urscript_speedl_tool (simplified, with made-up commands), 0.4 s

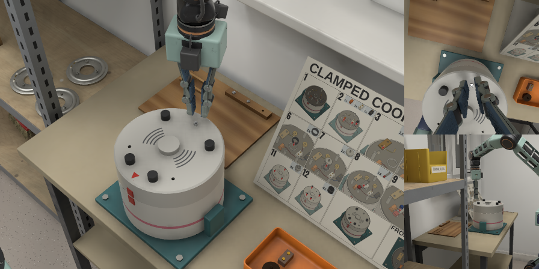R -23 809 781, -1 100 -3, 97 0 -24, 15. Base. Camera 1754, -1 75 66, 100 2 0

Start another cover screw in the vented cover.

speedl(in_tool([0.134, 0.018, 0.003, -0.09, -0.10, -1.59]), a=5)
rq_move(228)
set_base([0.000, 0.000, 0.000])
